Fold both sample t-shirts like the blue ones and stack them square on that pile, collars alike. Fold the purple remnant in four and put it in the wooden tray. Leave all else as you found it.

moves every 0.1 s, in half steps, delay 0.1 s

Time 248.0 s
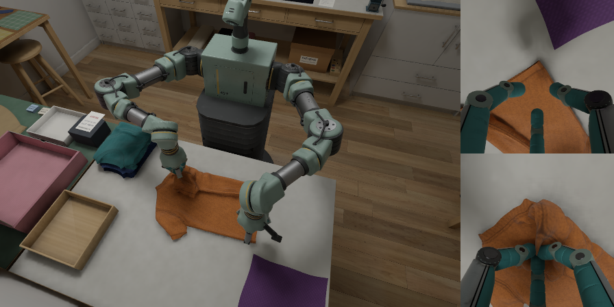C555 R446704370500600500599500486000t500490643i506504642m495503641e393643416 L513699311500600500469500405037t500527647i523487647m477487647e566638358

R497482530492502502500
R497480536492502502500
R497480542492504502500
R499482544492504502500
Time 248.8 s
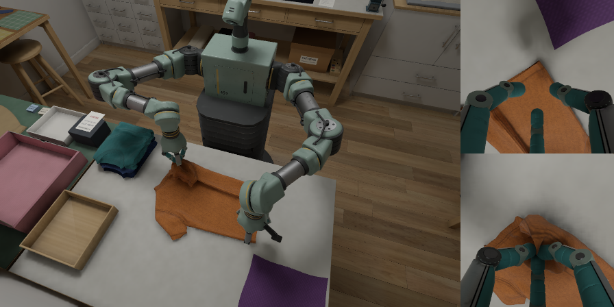C555 R445700381497599491598502483000t500490643i506504642m496503641e387639423 L513699311500600500469500405037t500527647i523487647m477487647e566637358

R499498546494506502500
R499498542494506502500
R501498538494504500500
R501498534494504500500
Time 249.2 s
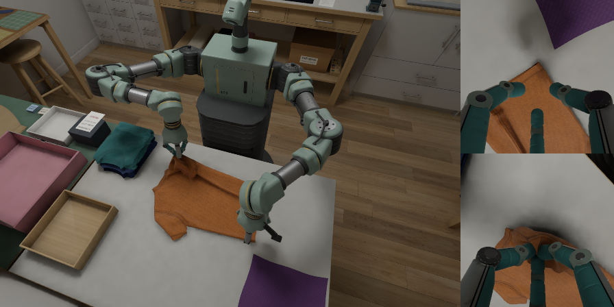C555 R445700389495599486598502479000t500490643i506504642m496503641e384637427 L513699311500600500469500405037t500527647i523487647m477487647e566637358

hold
hold
R502496504
hold
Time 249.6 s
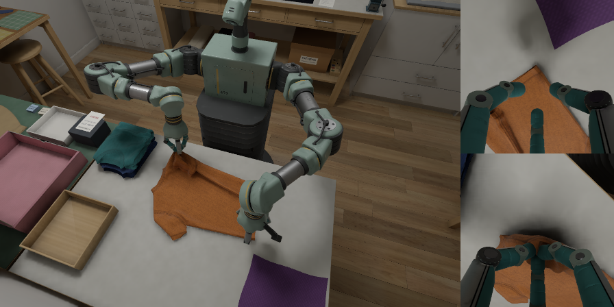C555 R445700393495598483597501478000t500490643i506504642m496503641e383637429 L513699311500600500469500405037t500527647i523487647m477487647e566637358

hold
R500498502
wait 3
R500498492502500500500
R498498482504500500500
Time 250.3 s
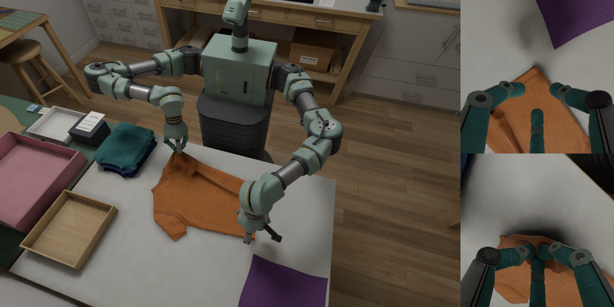C555 R445700393495598483597501478000t500490643i506504642m496503641e383637429 L513699311500600500469500405037t500527647i523487647m477487647e566637358

R495500470506498500500
R495504464506498498500
R495506460506498498500
R495510460508498498500
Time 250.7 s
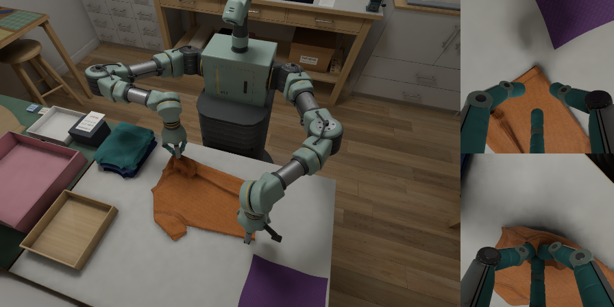C555 R444700388496599487598502478000t500490643i506504642m496503641e384638428 L513699311500600500469500405037t500527647i523487647m477487647e566637358

R497512460508498498500
R497514460508500496500
R499518462508500496500
R499520466508502498500
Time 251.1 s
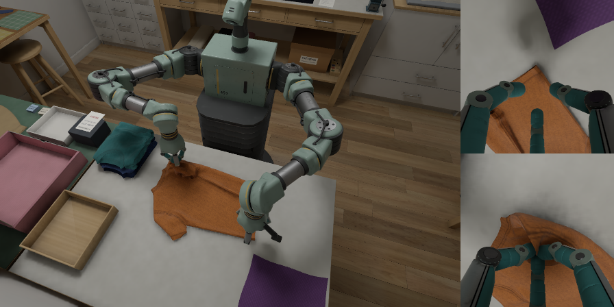C555 R443703380498600492598501479000t500490643i506504642m496503641e386641424 L513699311500600500469500405037t500527647i523487647m477487647e566637358

R501524470508502498500
R501526472508502498500
R502526476506502498500
R502522482506502498500
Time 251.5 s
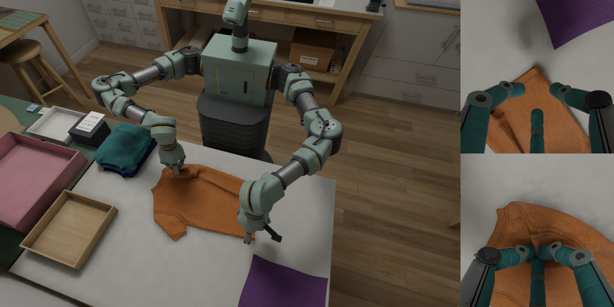C555 R443708375499600498598500478000t500490643i506504642m496503641e389644421 L513699311500600500469500405037t500527647i523487647m477487647e566637358

R502514490
hold
hold
hold
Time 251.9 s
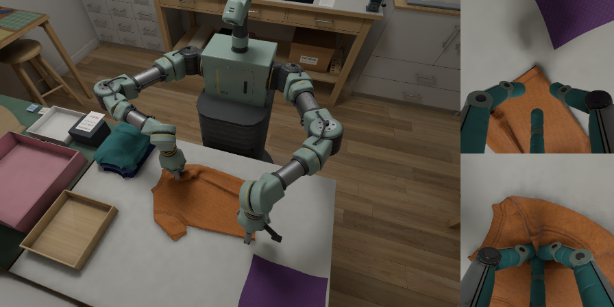C555 R443710373500600500597500477000t500490643i506504642m496503641e390647418 L513699311500600500469500405037t500527647i523487647m477487647e566637358

R494494502500498500500
R488490500500496500500e496508504
R482488496500494500500
R478490494498494500500
R476492494500492500500
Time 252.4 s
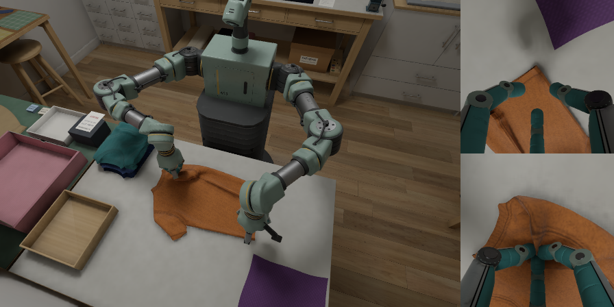C555 R441709372500600500598500480000t500490643i506504642m496503641e389648419 L513699311500600500469500405037t500527647i523487647m477487647e566638358

R476496494500492500500
R478500492
R478504490500494500500
R480506490
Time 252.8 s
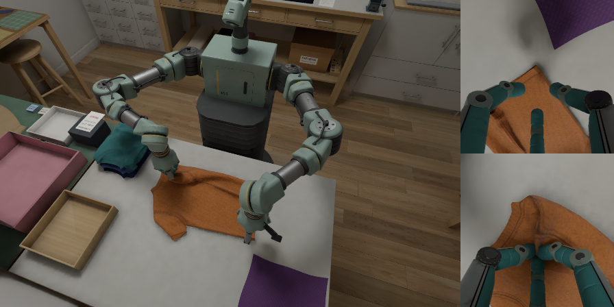C555 R437709371500600500599500484000t500490643i506504642m496503641e388648421 L513699311500600500469500405037t500527647i523487647m477487647e566638358

R484508492498496500500
hold
R498502500
hold
